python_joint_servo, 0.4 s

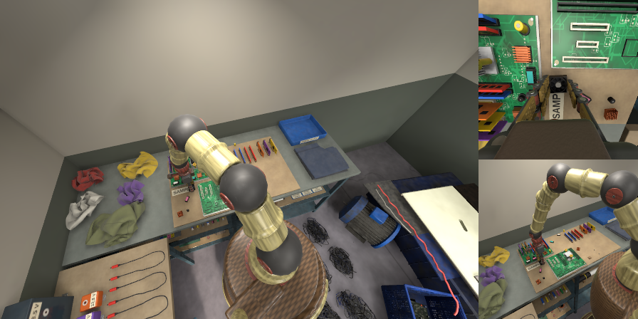R joints -5 41 35 78 0 26 112, 628 55 42, 0 0 -100, -95 30 0, 38. Torso joints 412. Base. Camera 39 147 1044, 45 -37 -81, -63 -78 1
arm.servo_j([-0.088, 0.709, 0.619, 1.356, 0.008, 0.450, 1.954])
arm.gripper.move(0.038)
torso.move(0.412)
base.move(0.000, 0.000, 0.000)

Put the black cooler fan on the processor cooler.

arm.servo_j([-0.013, 0.553, 0.651, 1.496, 0.008, 0.432, 1.494])
arm.gripper.move(0.030)
